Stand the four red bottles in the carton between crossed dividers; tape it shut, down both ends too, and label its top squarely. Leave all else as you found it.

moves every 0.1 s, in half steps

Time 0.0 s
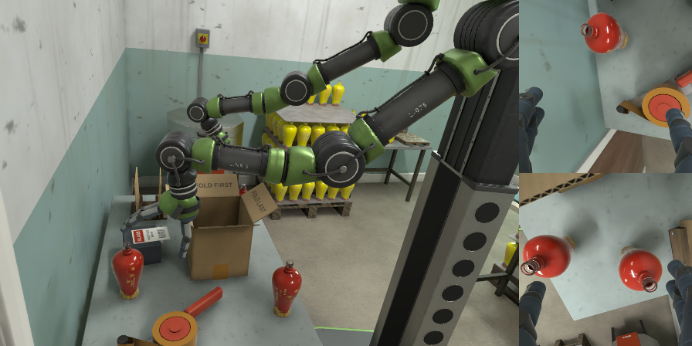C525 R472642559500600500400500499126t500425646i512574647m488574647e535556550 L449631429452588500588548501126t500575645i512426647m488426647e547569430

R504496499 L503498500
L503484500500500506500
L503462500501500513500
L506432500499500523500
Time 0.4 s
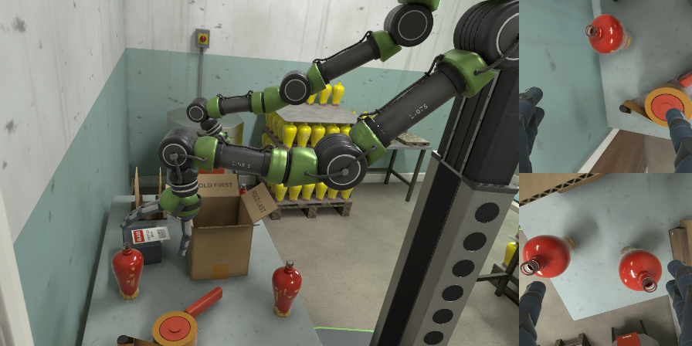C525 R471642559500600500400500499126t500425646i512574647m488574647e535555550 L449628429449586500586551501126t500575645i512426647m488426647e549570430

R507496499 L507406499501500531500
L507390499501500537500
L507384499501500540500
L507396499500500535500
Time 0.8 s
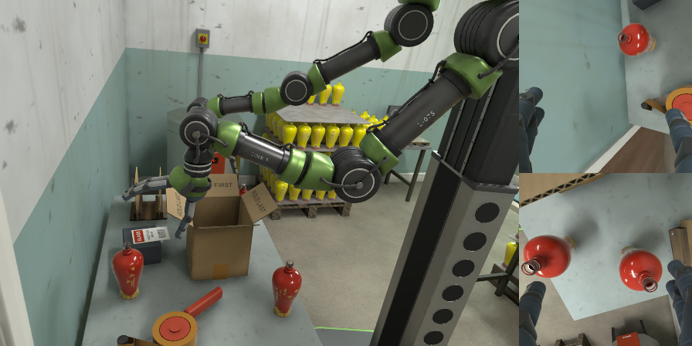C525 R472641559500600500400500499126t500425646i512574647m488574647e535556550 L449610429433574500574567501126t500575645i512426647m488426647e557577430

L506414500500500530500
L503442500499500520500
hold
hold
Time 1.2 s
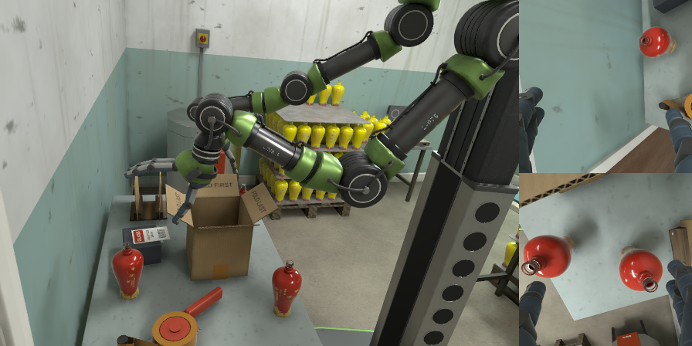C525 R472641559500600500400500499126t500425646i512574647m488574647e535555550 L449601429425566499566575500126t500575645i512426647m488426647e561579430

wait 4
L504498499
L504496499
hold
hold
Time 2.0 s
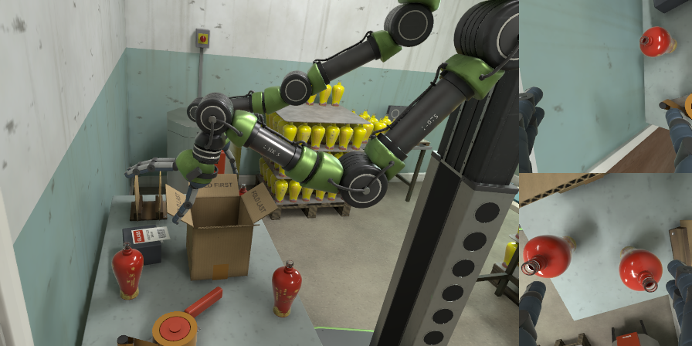C525 R472641559500600500400500499126t500425646i512574647m488574647e535556550 L449601429425566499566575500126t500575645i512426647m488426647e562579430

hold
hold
B502495499
B506487496
B510478494
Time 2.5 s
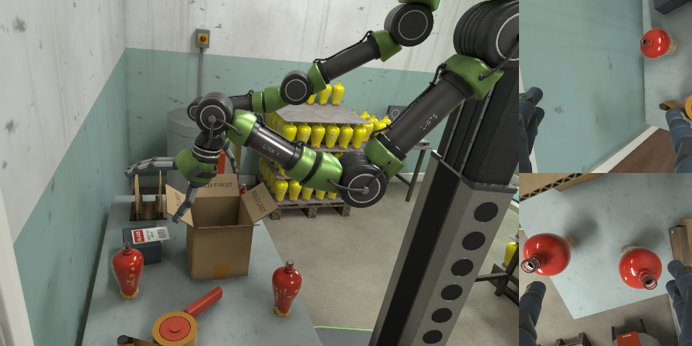C525 R471641561500600500400500500126t500425646i512574647m488574647e534556552 L449601430425566500566575500126t500575645i512426647m488426647e560579432

B514469492
B518461490
B521453487
B523448485
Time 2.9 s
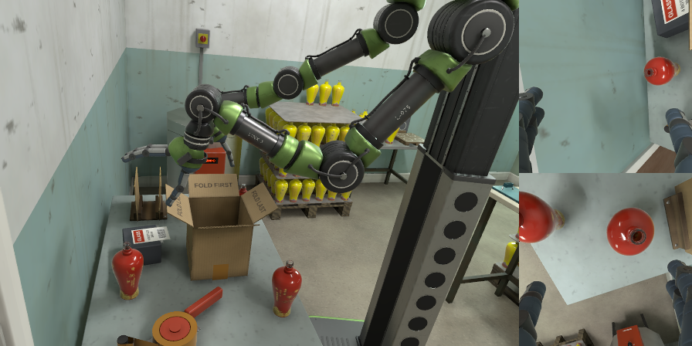C525 R466641581500600500400500502126t500425646i512574647m488574647e529555570 L440601452425566502566575498126t500575645i512426647m488426647e552579449

B525442484
B527438483
B528435482
B529434482
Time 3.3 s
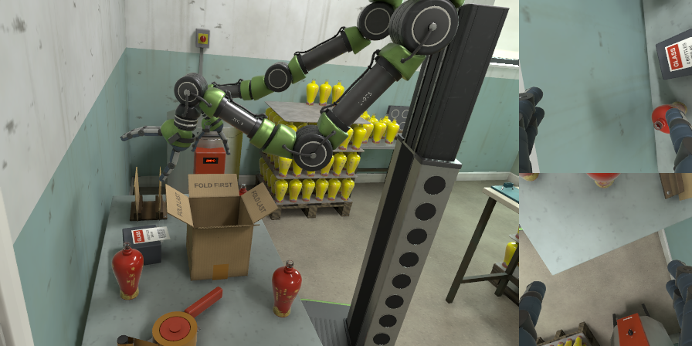C525 R460641614500600500400500507126t500425646i512574647m488574647e523556599 L428601485425566505566575495126t500575645i512426647m488426647e540579478

B530433482
B530434482
B528436482
B527439483
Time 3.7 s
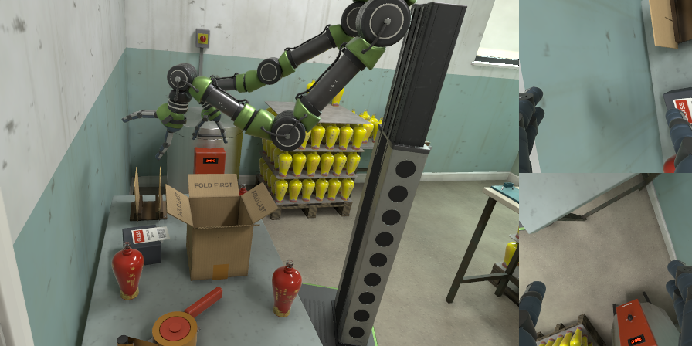C525 R455642650500600500401501512126t500425646i512574647m488574647e517556632 L415601524426566509566575492126t500575645i512426647m488426647e527579510

B525443484
B523449486
B519455488
B517463490
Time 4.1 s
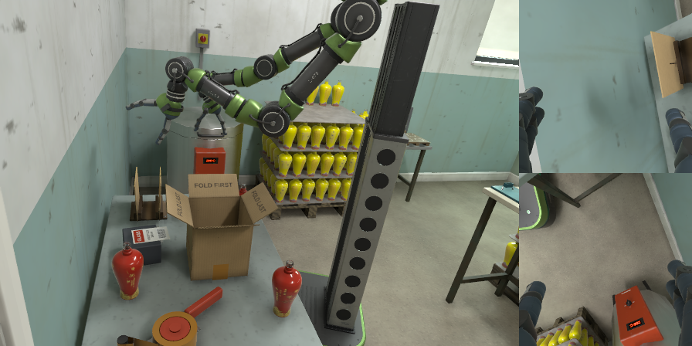C525 R452642679500600499401500517126t500425646i512574647m488574647e513556658 L408601555426566512565575489126t500575645i512426647m488426647e519579536

B513471492
B510480494
B505488496
hold
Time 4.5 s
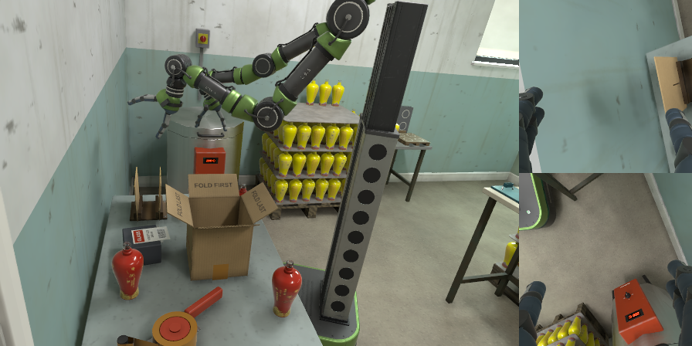C525 R451642692500600500402500518126t500425646i512574647m488574647e512556669 L405601568426566513565575488126t500575645i512426647m488426647e515579547

hold
hold
hold
hold
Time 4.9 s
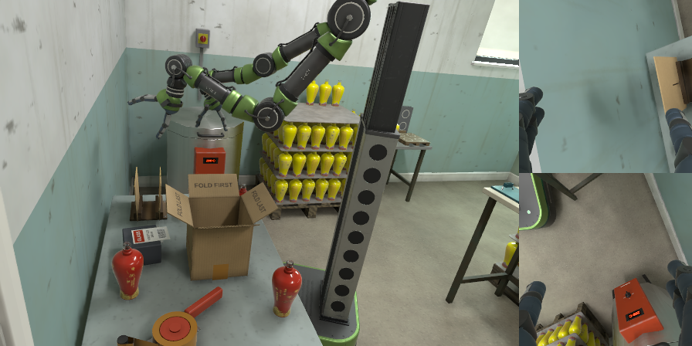C525 R452641691500600500402500518126t500425646i512574647m488574647e512556670 L405601567426566514565575488126t500575645i512426647m488426647e515579547

hold
hold
hold
L504498496
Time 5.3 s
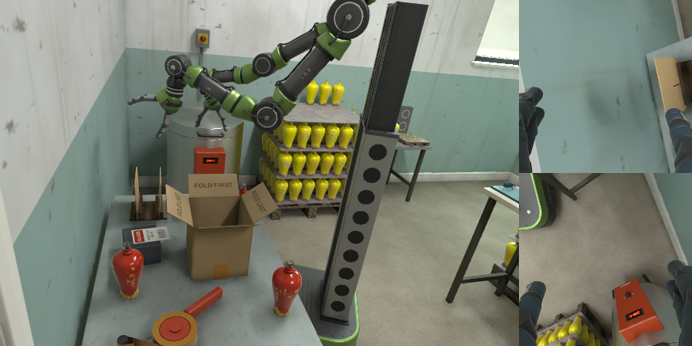C525 R452642692500600500402500518126t500425646i512574647m488574647e512556670 L405601568426566514565575488126t500575645i512426647m488426647e515579547

hold
hold
hold
hold
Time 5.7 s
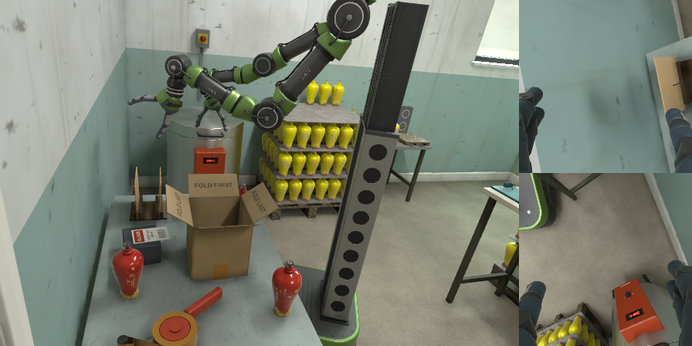C525 R452641691500600500402500518126t500425646i512574647m488574647e512556670 L405601567426566514565575488126t500575645i512426647m488426647e515579547

L501502499497508503500t500492500i500508500m500508500
L500506497493516504500t500488500i500512500m500512500
L500512494488528505500t500489500i500511500m500511500
L497516494485536508500t500489500i500511500m500511500
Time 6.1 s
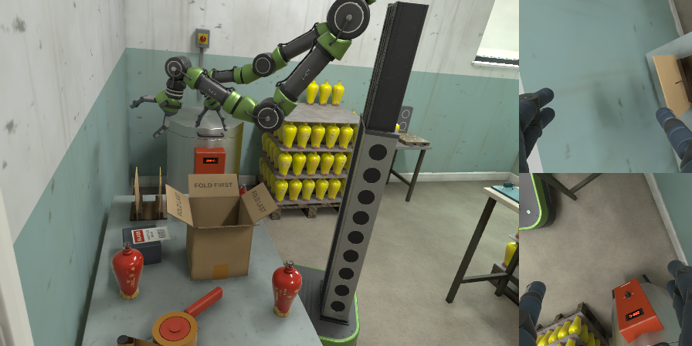C525 R452641691500600500402500518126t500425646i512574647m488574647e512556670 L405602567427565518562575478108t500563646i512438647m488438647e516580547

L496520493484542509500t500489500i500511500m500511500
L496522493484544509500t500489500i500511500m500511500
L496522493484544509500t500489500i500511500m500511500
L495520494484544509500t500489500i500511500m500511500
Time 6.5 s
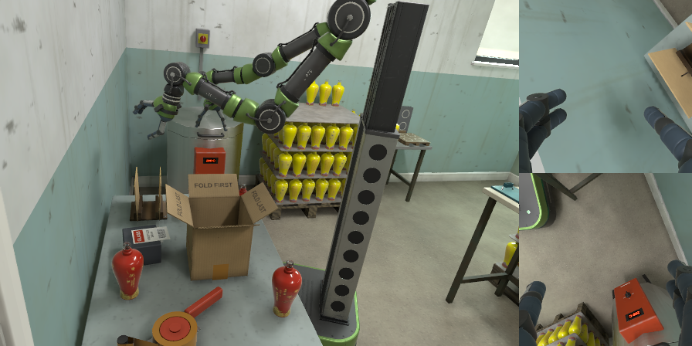C525 R452641691500600500402500518126t500425646i512574647m488574647e512556670 L404606566429564530550575458080t500549646i512452647m488452647e517581545

L495520494482544510500t500489500i500511500m500511500
L495520494481542509500t500489500i500511500m500511500
L496522493481542509500t500489500i500512500m500512500
L496520493481544509500t500488500i500512500m500512500
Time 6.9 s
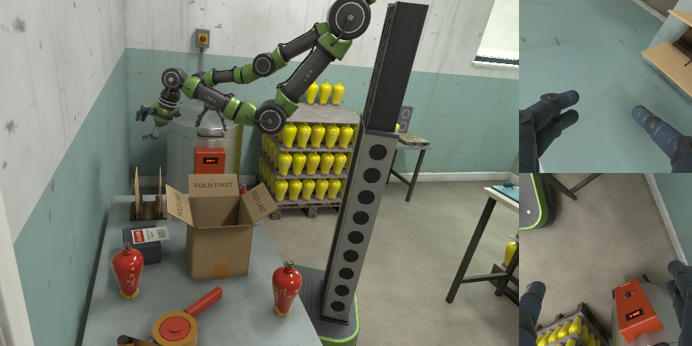C525 R452641691500600500402500518126t500425646i512574647m488574647e512556670 L403609566435564540534572440053t500536646i512466647m488466647e517581544

L496520493482544510500t500496499i500503499m500503499
L495520494484544509500t500485496i500511497m500511497
L495520494484544509500t500497499i500502499m500502499
L495520494484544509500t500487496i500511498m500511498
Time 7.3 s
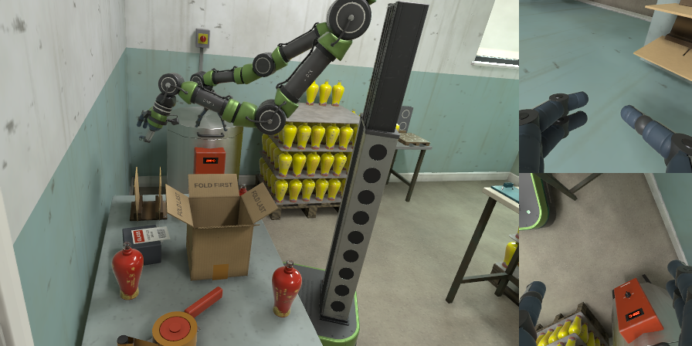C525 R452641691500600500402500518126t500425646i512574647m488574647e512556670 L402613565443566550513567427035t500525644i512473645m488473645e517580543

L495518494482544510500t500502502i500500502m500500502
L495518494482544510500t500494499i500505500m500505500
L494518497482544510500t500505502i500497501m500497501
L496520496482544510500
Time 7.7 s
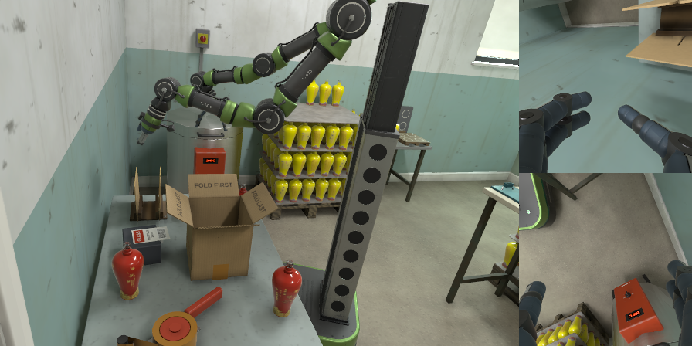C525 R452641691500600500402500518126t500425646i512574647m488574647e512556670 L401617565453568556490559420030t500523644i512476646m488476646e515580542

L495520494482542510500
L495520494481542509500
L493520495481542509500
L494518497482544510500
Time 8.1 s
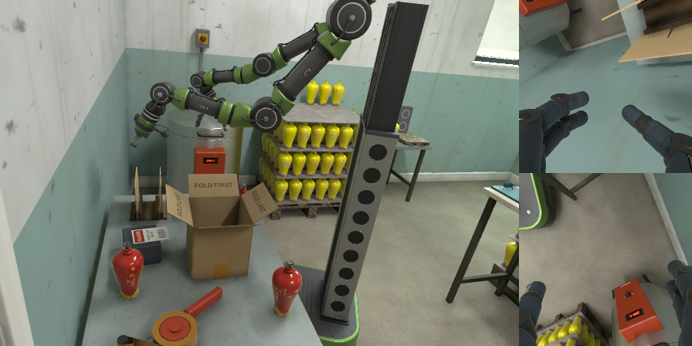C525 R452641691500600500402500518126t500425646i512574647m488574647e512556670 L399620564463572559468550419035t500526645i512474646m488474646e513578541

L494520497484544509500
L496520496484544509500
L495518494482544510500
L495518494482544510500
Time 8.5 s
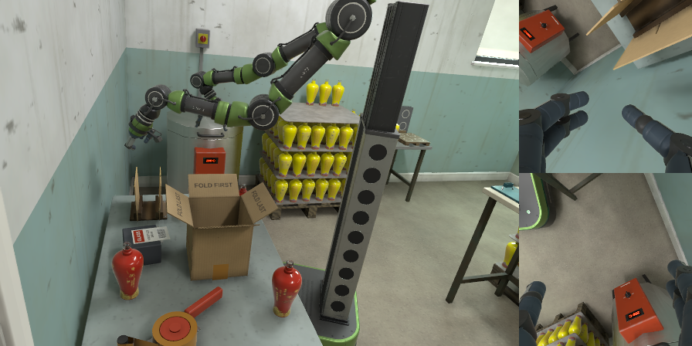C525 R452641691500600500402500518126t500425646i512574647m488574647e512556670 L399624564475576560446540426035t500527645i512474646m488474646e510576540

L493520495481544509500
L494520497483544508500
L494520497482544510500
L494520497482542510500
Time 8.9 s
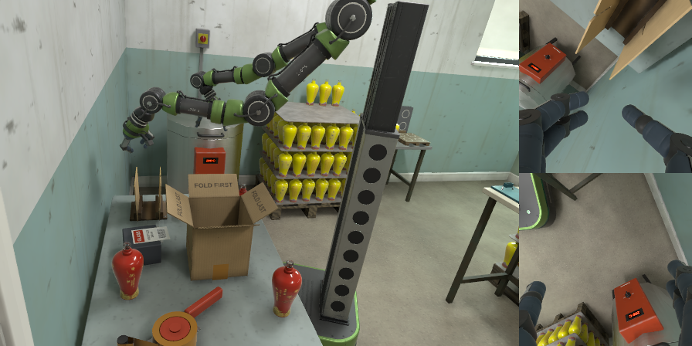C525 R452641691500600500402500518126t500425646i512574647m488574647e512556670 L397628563486581557427530439035t500527645i512474646m488474646e506573540

L494518497482542510500
L494518497482544510500
L494518497484544509500
L494518497484544509500
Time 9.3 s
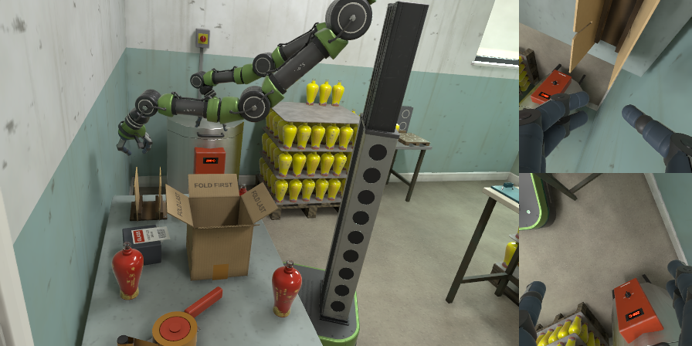C525 R452641691500600500402500518126t500425646i512574647m488574647e512556670 L396631562495586551413521456035t500527645i512474646m488474646e502570539

L496518498484542509500
L496516498484540509500
L499514499485534508500
L499510499490526507500
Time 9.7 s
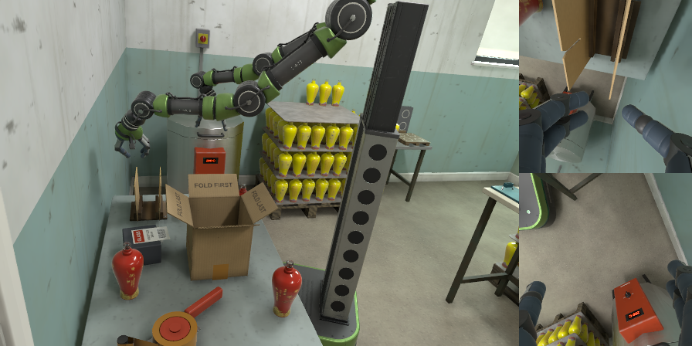C525 R452641691500600500402500518126t500425646i512574647m488574647e512556670 L395634562501590544404514475035t500527645i512474646m488474646e498566540

hold
hold
hold
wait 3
L506498500
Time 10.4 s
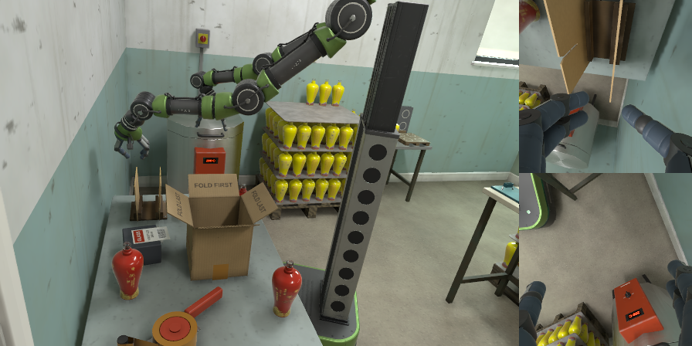C525 R452641691500600500402500518126t500425646i512574647m488574647e512556670 L395635562502590543403512479035t500527645i512474646m488474646e497565540

hold
hold
L504496502
hold
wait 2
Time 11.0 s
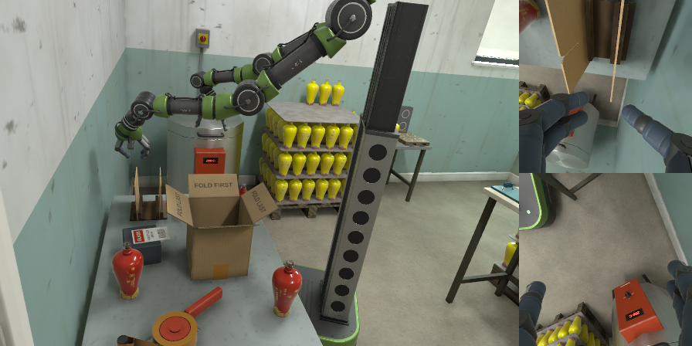C525 R452641691500600500402500518126t500425646i512574647m488574647e512556670 L395635562502590543403512479035t500527645i512474646m488474646e497566540

hold
R506506497e493500501 L504508499e490500501
R506524497e493516501 L504524499e490516501
R506544497e489526502 L503544500e490530501
R504558499e481524506 L501558499e489540502
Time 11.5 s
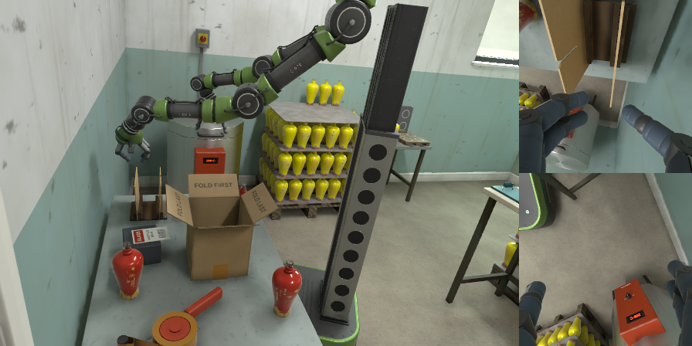C525 R452646691500600500402500518126t500425646i512574647m488574647e512558670 L396640562502590543403512479035t500527645i512474646m488474646e497568540

R503560500e481526506 L501560499e489542502
R503554500e486534505 L503556500e490544501
R506548500e496546501 L503550500e493546501
R507536499e506564497 L503536500e496550501
